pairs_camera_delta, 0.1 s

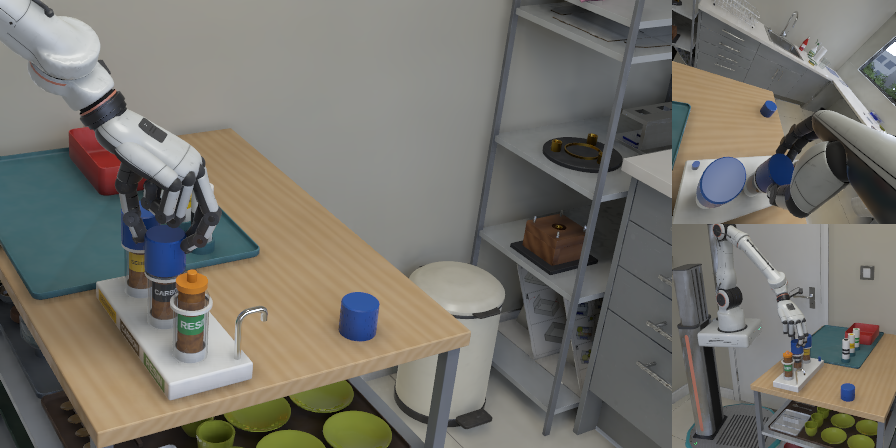R -246 13 1539, -8 89 45, 99 12 -5, 49, tips 21 31 176, 34 102 178, 9 102 178, -15 61 79, -31 59 72. Base. Camera 915, 8 -89 -46

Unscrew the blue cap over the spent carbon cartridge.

position x=+0 y=+0 z=-2 rotation rx=+0.2 ry=+0.1 rz=-0.2 grip=-15 thumb thumb_x=+2 thumb_y=+33 thumb_z=-9 index index_x=-3 index_y=-18 index_z=-4 middle middle_x=+0 middle_y=-16 middle_z=-5 ring ring_x=+0 ring_y=+0 ring_z=+0 little little_x=+1 little_y=+0 little_z=+0 | base forward=+0 left=+0 turn_left=+0.0
